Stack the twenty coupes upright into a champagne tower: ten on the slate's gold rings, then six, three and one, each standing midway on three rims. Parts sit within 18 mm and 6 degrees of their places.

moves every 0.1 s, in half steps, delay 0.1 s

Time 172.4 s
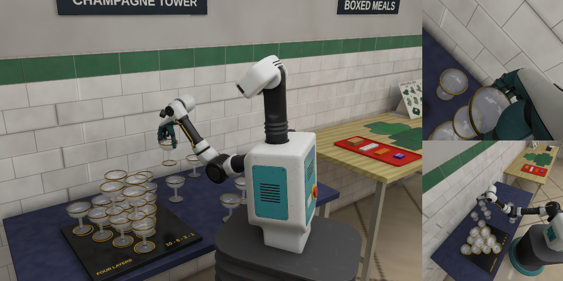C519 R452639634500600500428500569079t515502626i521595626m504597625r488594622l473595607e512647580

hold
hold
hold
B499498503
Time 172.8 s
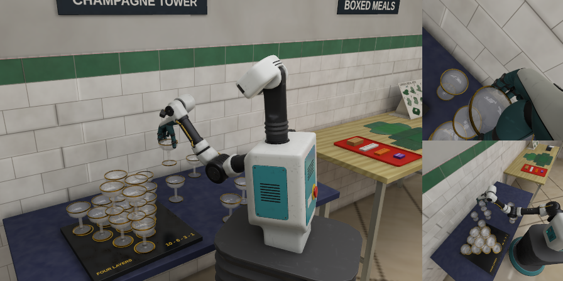C519 R453639634500600500428500569079t515502626i521595626m504597625r488594622l473595607e512647580

B494493511
B488485524
R506494499 B482477536
B478471545
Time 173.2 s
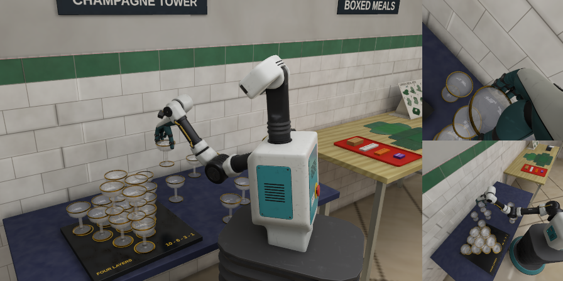C519 R449639630500600500423500564079t515502626i521595626m504597625r488594622l473595607e513647581

B474467551
B473465555
B473465555
B475467551
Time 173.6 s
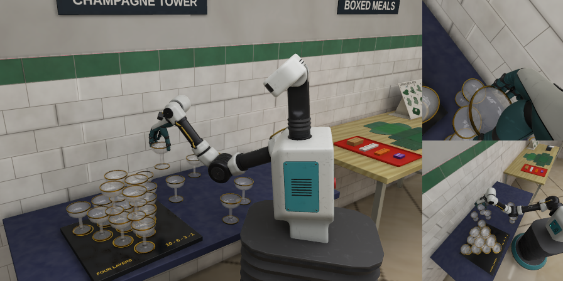C519 R445639621500600500414500552079t515502626i521595626m504597625r488594622l473595607e514647582

B478470546
B482476537
B487483527
Rt502531499i498480501 B493492513
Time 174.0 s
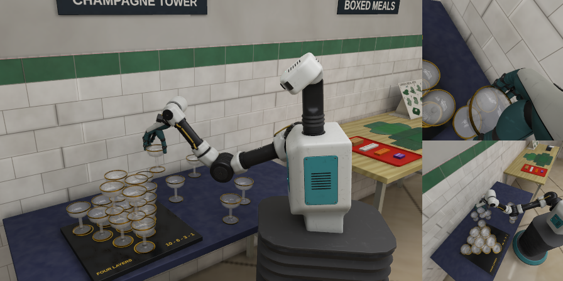C519 R442639614500600500409500541079t515502626i521595626m504597625r488594622l473595607e515646582

hold
hold
hold
hold
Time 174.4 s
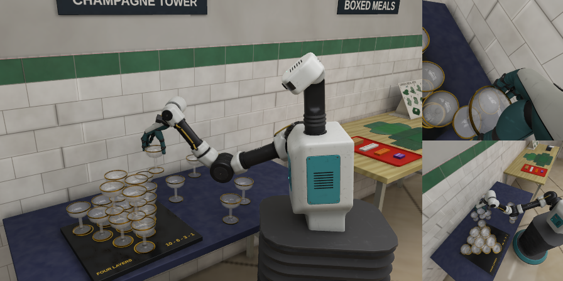C519 R441639613500600500409500541079t516502626i521595626m504596625r488594622l473595607e515646582

hold
hold
R503496497
hold
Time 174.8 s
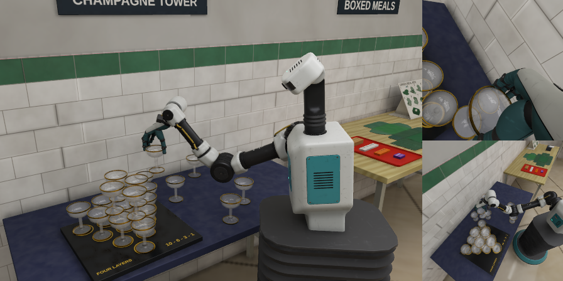C519 R442639613500600500409500541079t516502626i521595626m504596625r488594622l473595607e515647583

hold
hold
R494498482
R485500465502498501500
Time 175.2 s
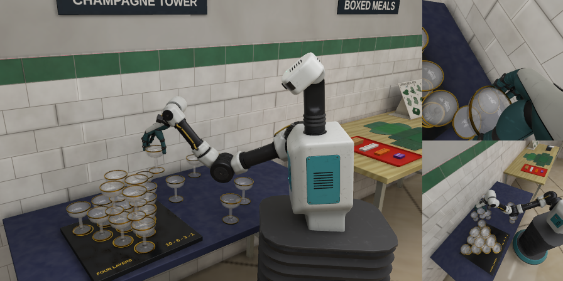C519 R441639612500600500409500541079t516502626i521595626m504596625r488594622l473595607e515647582

R476504447502494501500
R472506436502492501500t500530499i498479501
R466508427500492500500
R462512423500492500500
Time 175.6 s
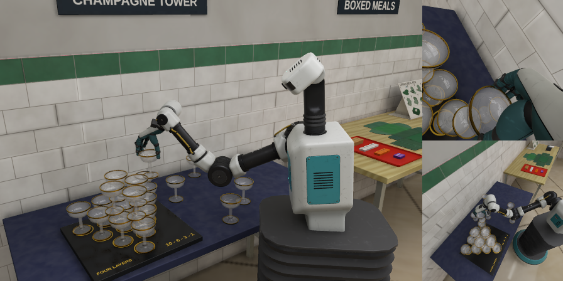C519 R435641600500600501407499536079t515502626i521595626m504596625r488594622l473595607e512647571

R465518428502494501500
R474524440502494501500
R484530462
R492532481
